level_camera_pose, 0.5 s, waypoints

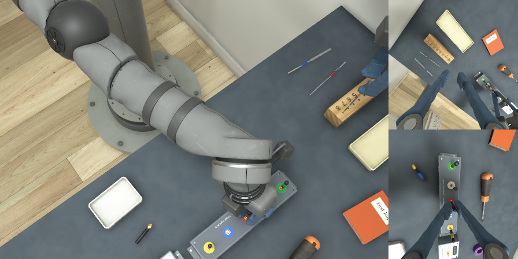R 106 752 118, 16 98 -15, 74 -22 -63, 7. L 324 604 337, 0 100 0, -28 0 -96, 22. Camera 821, 0 93 37, 100 0 0
R526688280516598485574478437007 L581651334500600500472500404022

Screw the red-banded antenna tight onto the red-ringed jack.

R527688280516598485458493410000
